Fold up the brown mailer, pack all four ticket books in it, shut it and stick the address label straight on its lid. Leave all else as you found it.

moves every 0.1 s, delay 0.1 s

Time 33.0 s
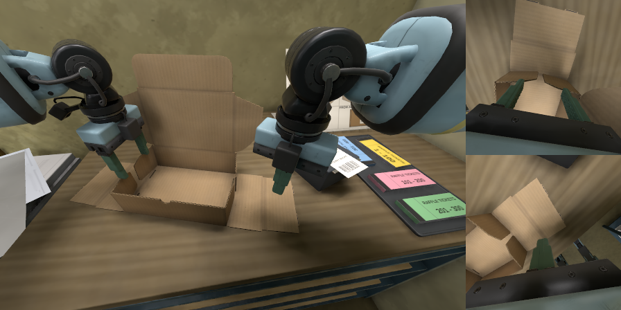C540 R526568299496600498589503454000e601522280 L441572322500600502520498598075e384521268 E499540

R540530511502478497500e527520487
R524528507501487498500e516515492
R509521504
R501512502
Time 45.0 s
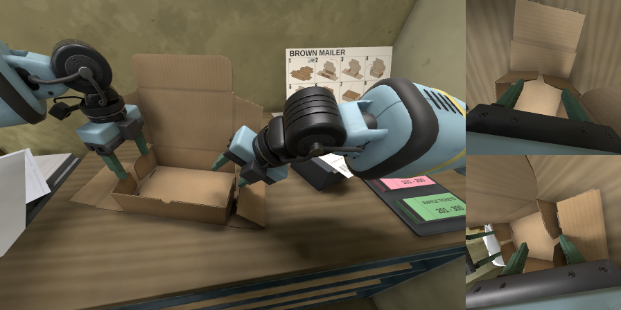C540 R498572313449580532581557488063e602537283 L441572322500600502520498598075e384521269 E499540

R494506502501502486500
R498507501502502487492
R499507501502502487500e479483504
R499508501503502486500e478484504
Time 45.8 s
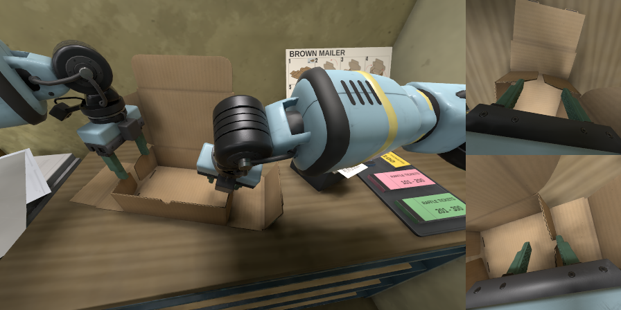C540 R496579314488589543597521485051e580525289 L441572322500600502520498598075e384521269 E499540

R504508500504501491500 L499507499
R504508500505501491500 L499506499
R504508500505500490500
R505507500505500490487 L499505500
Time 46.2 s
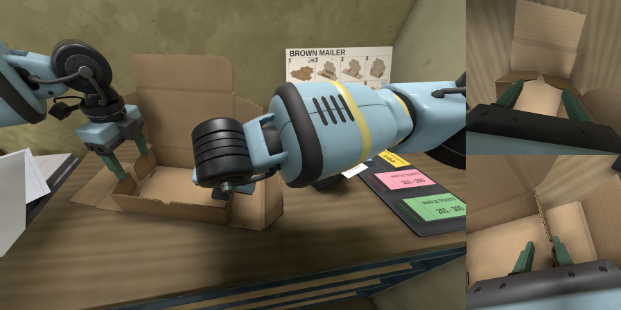C540 R498583313501587550599507485037e573523289 L441572322500600501520499598076e385521268 E499540

R506503501503500493500
R505500502501500497493
R504498503
R503497503500500500483
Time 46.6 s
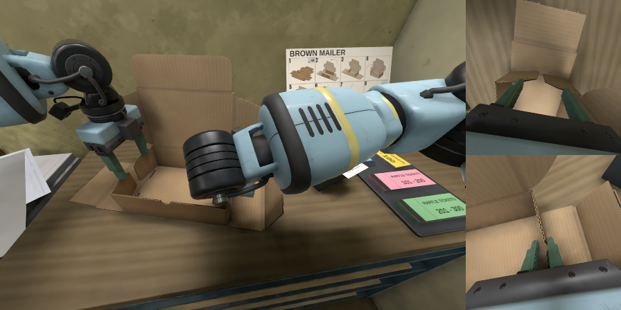C540 R500584314508585553599500485018e570522289 L441572322500600501520499598076e385521268 E499540

R501496502
R500496501
hold
hold
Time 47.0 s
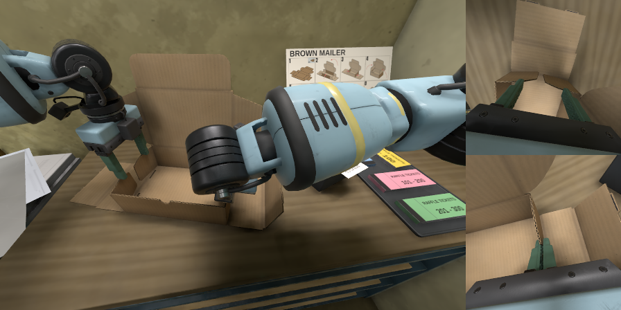C540 R501582314508585553599499485003e571521289 L441572322500600501520499598076e385521268 E499540

hold
R499496499500501501524 L500508500
R499490496499501501500 L500510500
R499480491496500501500 L500512500
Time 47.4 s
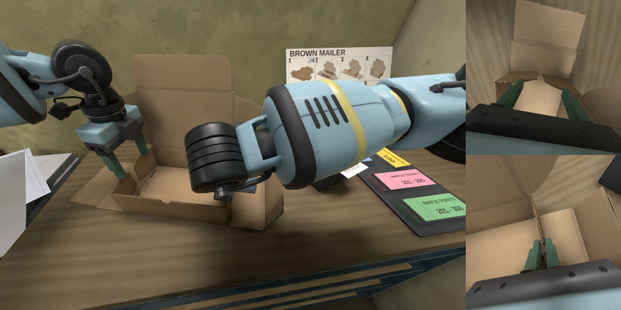C540 R500581314508585553599500484018e571521289 L441572322500600501520499598076e385521268 E499540

R499470487492500501500 L499514500
R504462484488500502500
R512461485486500502500 L499514499
R529472491485500502500e533493491
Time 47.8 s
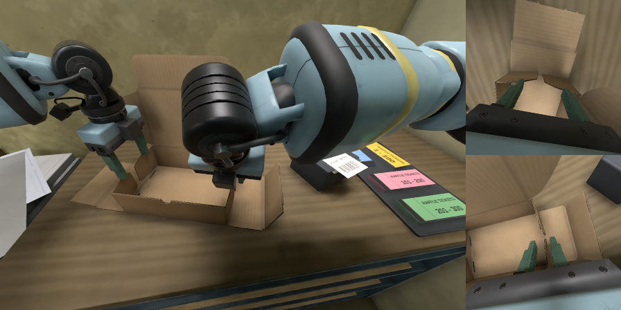C540 R502567308506591541599501485027e574515287 L441572322500600502520498598075e385521269 E499540

R544488497485500502474e545502490
R551502500486500502500
R551512501487500501500
R548520501487500501500
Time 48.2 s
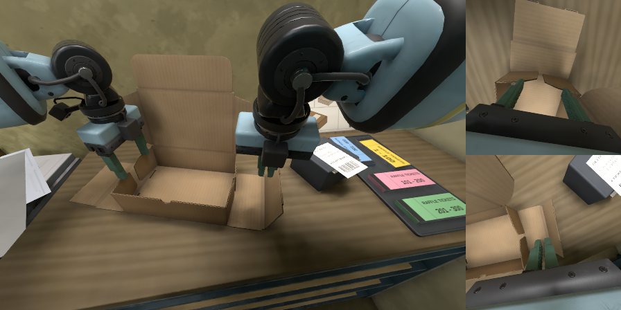C540 R520562306503598522599501485000e591516282 L441572322500600502520498598075e384521269 E499540

R545526501487500502500
R540532501488500502500e535523486
R534535501490500501500
R520530501494500500500
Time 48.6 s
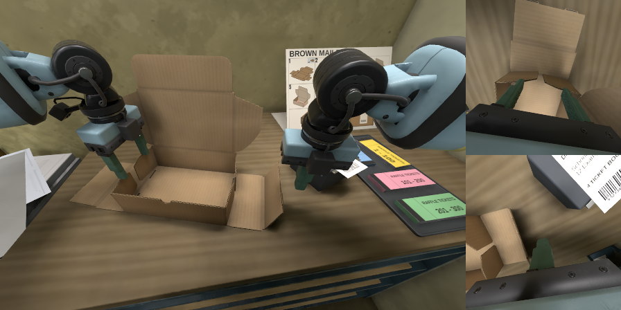C540 R539575305500600504599501485000e609526277 L441572322500600502520498598075e384521269 E499540

R507522501
R501511501
R500504501
hold
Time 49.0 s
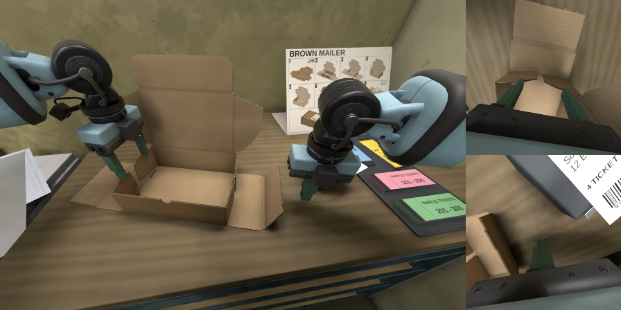C540 R543582305500600500599500485000e613532275 L441572322500600502520498598075e384521269 E499540

hold
R498510502
R498519502
R497519501
R496513502
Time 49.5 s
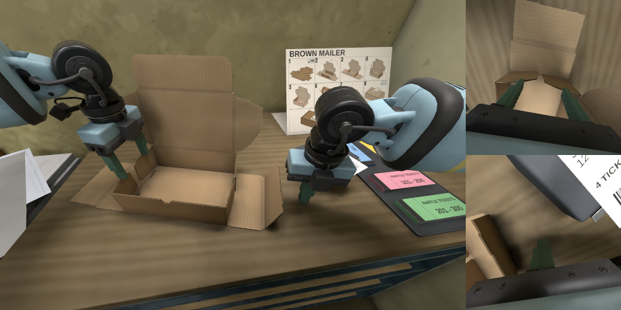C540 R543586305500600500599500485000e613534275 L441572322500600502520498598075e384521269 E499540

R493507502
R491502502
R492495502500500503500
R495489502500500506500
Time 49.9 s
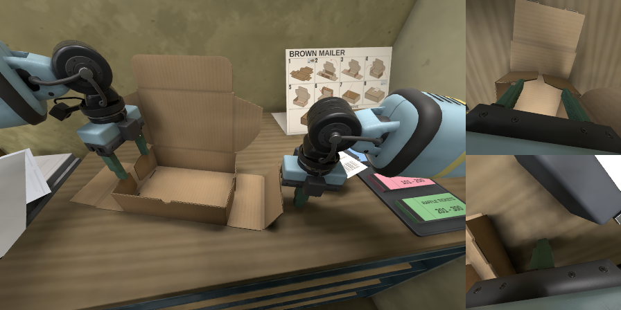C540 R540589306500600500599500485000e611536277 L441572322500600502520498598075e384521269 E499540

R497485502501500511500
R495483502503500514500e519500486
R492483502504500516500e519501485
R490483502506501516500e516502486
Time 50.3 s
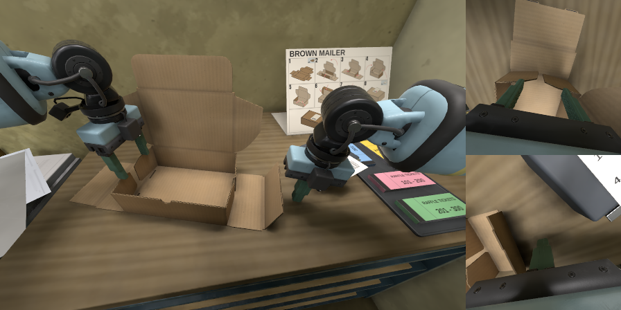C540 R538583306485599503598515485000e616535273 L441572322500600502520498598075e384521268 E499540

R487484503507502515500
R486485503507502515500
R486488504506502513500
R486491506505502511520
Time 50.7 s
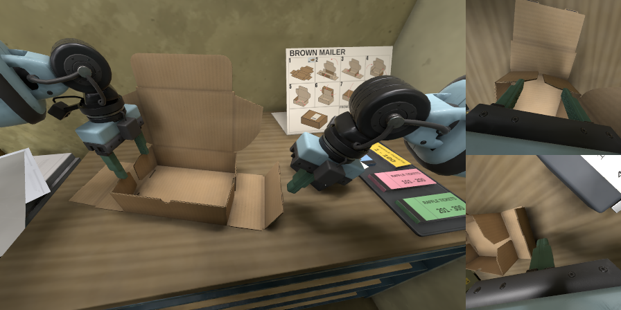C540 R533575307463592513591538486000e622536268 L441572322500600502520498598075e384521268 E499540

R486494506505502510500
R487494506505502510500
R487495505504501510500
R486497504503501510525
